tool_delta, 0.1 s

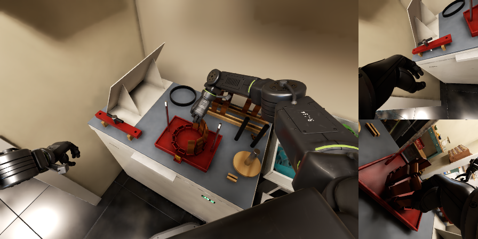R 83 597 459, -23 97 10, -46 -2 -89, 10, tips 12 25 104, 19 48 106, 5 48 106, -8 36 47, -18 35 43. L -363 528 232, 0 100 0, 11 0 -99, 14, tips 12 -26 104, 20 -53 105, 6 -53 106, -9 -33 56, -18 -33 50. Base. Head -17 52. Camera 721, 0 79 61, 100 0 0

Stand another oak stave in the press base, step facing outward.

R500500500500500500503t500498500i500502500m500502500r500499500l501499500 L500500500500500500501t500501501m500500500r500500500l500500500 B500500500 E501500
